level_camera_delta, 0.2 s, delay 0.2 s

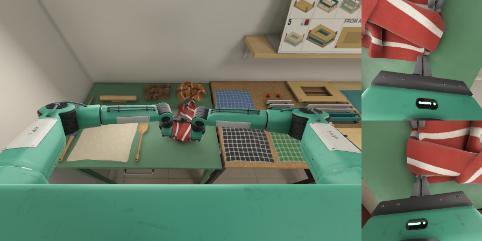R 67 710 371, -12 99 1, 4 0 100, 3. L -55 710 390, 11 99 -1, -14 0 -99, 2. Base. Head 0 55. Camera 1505, 0 82 57, 100 0 0

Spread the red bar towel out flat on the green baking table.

R522461516504499497501 L482464500503489503501 B500500500
